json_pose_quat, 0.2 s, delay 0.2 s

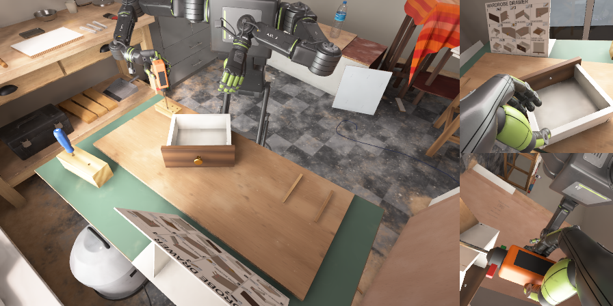R 342 -282 1040, 70 68 -23, -68 73 8, 36, tips 12 20 124, 24 70 125, 8 72 125, -10 43 56, -22 42 51. L 379 -15 1059, 11 -40 -91, -97 -25 -1, 36, tips 15 -21 124, 21 -73 126, 4 -72 125, -12 -73 122, -28 -75 109. Base. Camera 1182 199 1594, -65 -14 -74, -23 97 1
{"right": {"position": [0.342, -0.282, 1.040], "rotation": [0.566, -0.263, 0.737, 0.259], "gripper": 0.036, "thumb": [0.012, 0.020, 0.124], "index": [0.024, 0.070, 0.125], "middle": [0.008, 0.072, 0.125], "ring": [-0.010, 0.043, 0.056], "little": [-0.022, 0.042, 0.051]}, "left": {"position": [0.379, -0.015, 1.059], "rotation": [0.126, 0.773, -0.598, 0.171], "gripper": 0.036, "thumb": [0.015, -0.021, 0.124], "index": [0.021, -0.073, 0.126], "middle": [0.004, -0.072, 0.125], "ring": [-0.012, -0.073, 0.122], "little": [-0.028, -0.075, 0.109]}, "base": [0.000, 0.000, 0.000]}

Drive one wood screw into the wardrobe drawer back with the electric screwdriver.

{"right": {"position": [0.342, -0.281, 1.039], "gripper": 0.021, "thumb": [0.017, 0.059, 0.110], "index": [0.022, 0.051, 0.119], "middle": [0.006, 0.054, 0.119], "little": [-0.021, 0.042, 0.051]}, "left": {"rotation": [0.126, 0.773, -0.598, 0.172], "thumb": [0.015, -0.020, 0.124], "index": [0.021, -0.073, 0.125]}}
